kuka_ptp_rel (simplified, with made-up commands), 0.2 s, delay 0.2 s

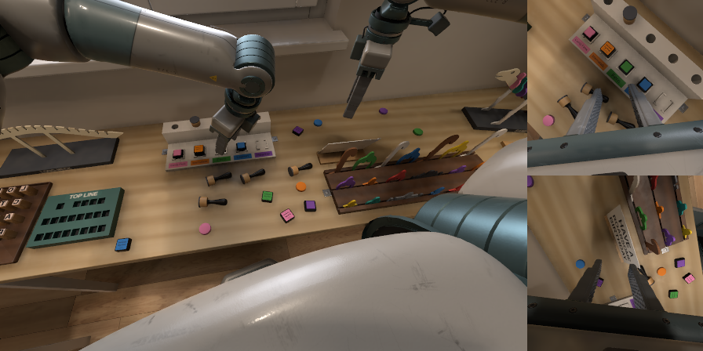R joints 123 72 -112 126 -77 93 3, 447 -399 190, 0 -1 -100, -74 67 0, 50. L joints 105 -1 -102 110 -92 92 -30, 498 -62 125, 30 24 -92, 64 -77 1, 50. Torso joints 597. Base. Camera 119 -27 547, 49 -19 -85, -35 -94 0

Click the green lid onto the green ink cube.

R: PTP_REL {A1 0.09, A2 -0.02, A3 0.05, A4 -0.02, A5 0.10, A6 0.09, A7 0.01}
L: PTP_REL {A1 -3.71, A2 -0.45, A3 -0.16, A4 2.61, A5 -1.35, A6 -5.08, A7 9.84}
SET_torso({t1 -0.9})
